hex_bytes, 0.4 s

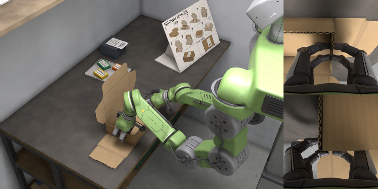R 10 1140 1243, -71 58 41, -50 0 -87, 23, tips 18 -28 131, 18 11 131, -18 11 131, -18 -12 131. L -85 1165 1048, -22 96 14, -51 0 -86, 0, tips 18 9 130, 18 -5 131, -18 -6 133, -18 8 133. Base. Camera 1202, 0 66 75, 100 0 0

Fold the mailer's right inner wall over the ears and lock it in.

8027E37FF800800800D468007C68178007C67F58007C47F480083B7F7800800800800800800FFF800800800800800800800800800800800800800800800
